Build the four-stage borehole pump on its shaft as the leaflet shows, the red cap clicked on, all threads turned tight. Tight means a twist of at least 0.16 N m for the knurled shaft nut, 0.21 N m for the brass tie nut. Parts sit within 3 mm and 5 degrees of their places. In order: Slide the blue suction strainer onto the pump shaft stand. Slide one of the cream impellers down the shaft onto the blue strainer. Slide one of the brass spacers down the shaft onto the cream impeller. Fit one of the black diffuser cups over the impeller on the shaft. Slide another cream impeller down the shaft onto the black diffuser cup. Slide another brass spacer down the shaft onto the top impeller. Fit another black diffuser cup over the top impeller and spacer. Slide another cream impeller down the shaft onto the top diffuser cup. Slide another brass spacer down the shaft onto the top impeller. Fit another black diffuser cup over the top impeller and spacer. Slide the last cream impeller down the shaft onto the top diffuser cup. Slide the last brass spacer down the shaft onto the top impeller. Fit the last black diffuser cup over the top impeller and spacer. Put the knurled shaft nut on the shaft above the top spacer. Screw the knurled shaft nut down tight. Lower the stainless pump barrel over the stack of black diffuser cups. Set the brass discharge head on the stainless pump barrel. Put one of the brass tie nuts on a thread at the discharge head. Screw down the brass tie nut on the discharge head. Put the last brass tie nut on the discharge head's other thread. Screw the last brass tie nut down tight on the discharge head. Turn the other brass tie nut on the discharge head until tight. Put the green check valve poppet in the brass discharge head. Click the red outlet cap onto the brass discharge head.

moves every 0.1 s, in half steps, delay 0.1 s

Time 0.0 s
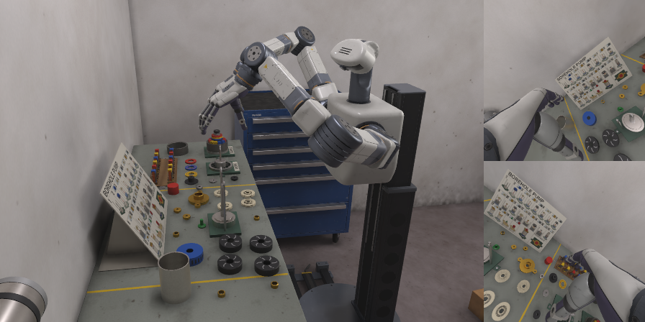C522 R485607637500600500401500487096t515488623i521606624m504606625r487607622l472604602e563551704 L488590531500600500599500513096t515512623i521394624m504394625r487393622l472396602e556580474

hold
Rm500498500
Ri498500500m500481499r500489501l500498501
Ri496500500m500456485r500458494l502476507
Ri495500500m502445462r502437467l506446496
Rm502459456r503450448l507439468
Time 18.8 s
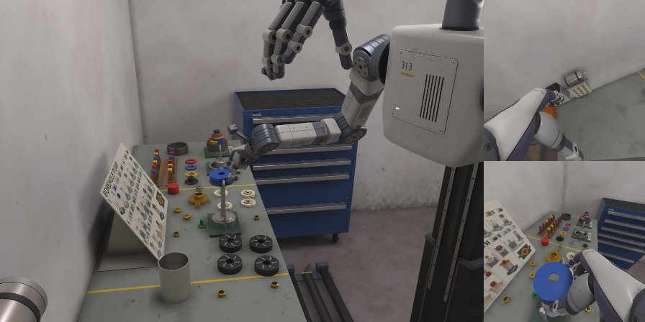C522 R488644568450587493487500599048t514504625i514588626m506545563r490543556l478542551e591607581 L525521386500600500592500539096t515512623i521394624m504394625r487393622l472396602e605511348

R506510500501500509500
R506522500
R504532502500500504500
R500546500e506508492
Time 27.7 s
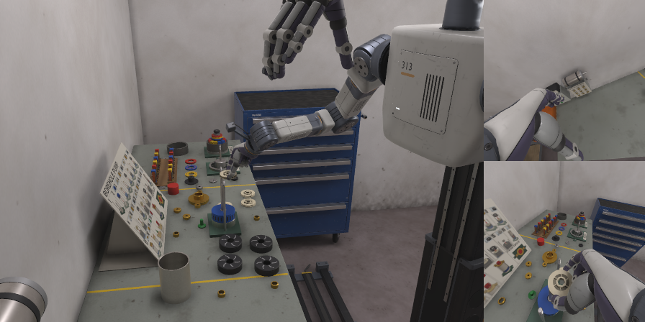C522 R486644567454588496491500600034t515513624i515581625m506544567r490541559l478541554e583600587 L525521386500600500592500539096t515512623i521394624m504394625r487393622l472396602e605511348

R486520498
R498506499
R502500501
hold
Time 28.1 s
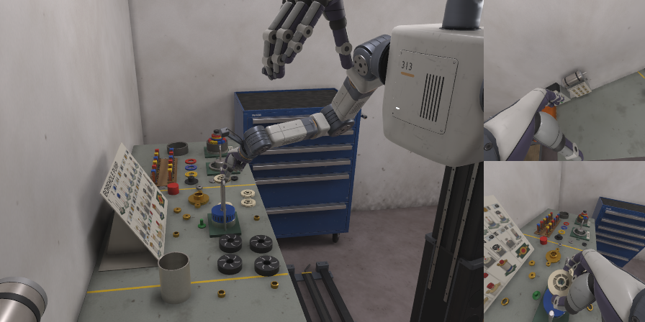C522 R485646567453588496491500600034t515513624i515581625m506544567r490541559l478541554e581601585 L525521386500600500592500539096t515512623i521394624m504394625r487393622l472396602e605511348

hold
Rt502506500m500500499
hold
hold
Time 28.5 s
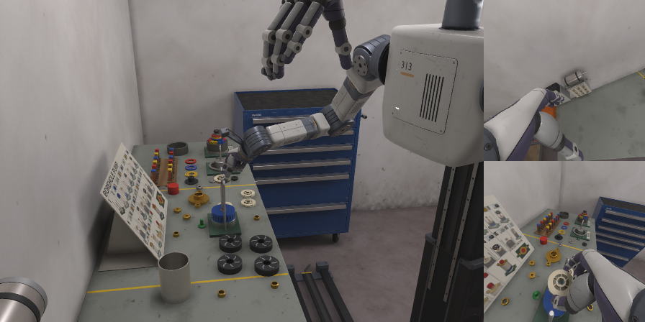C522 R485646567453588496491500600034t517513624i515581625m506544566r490541559l478541554e581601585 L525521386500600500592500539096t515512623i521394624m504394625r487393622l472396602e605511348

hold
hold
hold
R500508500499498502500t500503500i500497500
R501514498496498505500t499500500i500499500
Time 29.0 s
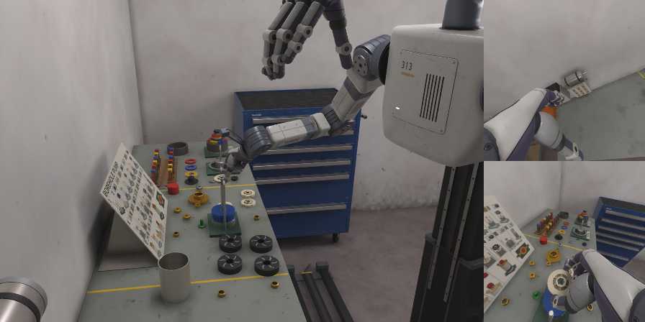C522 R485647567453588495491500600035t517513625i515581625m506544566r490541559l478541554e582601585 L525521386500600500592500539096t515512623i521394624m504394625r487393622l472396602e605511348

R501522498t500501500
R500528500t500501500i500499500
R500532500500498500500t499501500m500499508r500499507l500498506
R500534500t499506500i500494500m500499507r500499506l501498505
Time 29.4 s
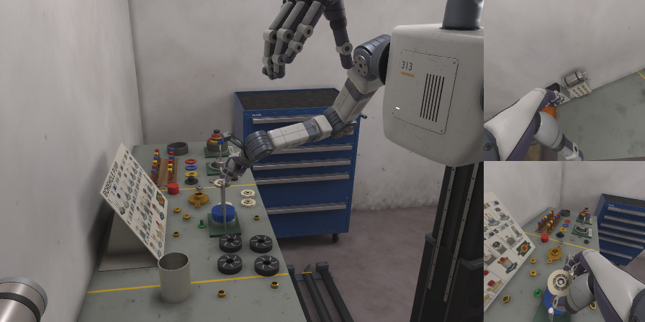C522 R485652567452587494490502599036t516512625i515581625m506544568r490541560l478540555e583603584 L525521386500600500592500539096t515512623i521394624m504394625r487393622l472396602e605511348

R500536500t499507499m500500502r500500502l501500501
R500542500m500500497r500500497e499508491
R500552500i500494500e498512488
R500564500t500505500m500500497r500500497l500500498e499516482
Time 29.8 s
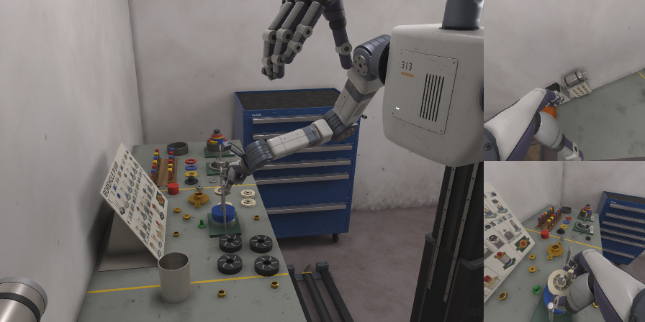C522 R484661567452587493489502599034t515513624i515581625m506543569r490540562l479540556e584605582 L525521386500600500592500539096t515512623i521394624m504394625r487393622l472396602e605511348

R502566501i501495500r500501498e500518478
R502560501t501504500e498516478
R500546500i501496500r500501500e498514484
R501532498t501503500i500497500m500500501e498510488
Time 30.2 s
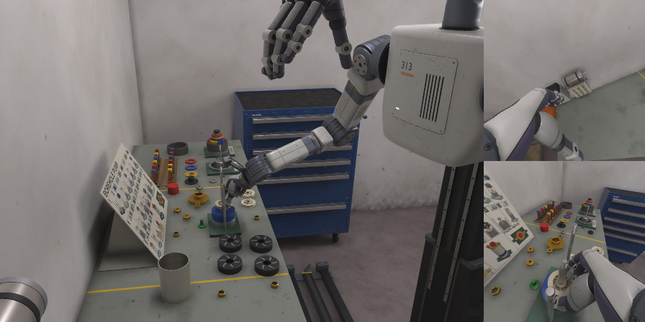C522 R485673567452587493489502599034t516513625i515581626m506544567r490541560l479540555e583608578 L525521386500600500592500539096t515512623i521394624m504394625r487393622l472396602e605511348

R500516500t500501500i500499500
Rt500499500i500501500m500500499
Rt499497500i500503500m500500499
Rt500496500i500504500r500499500
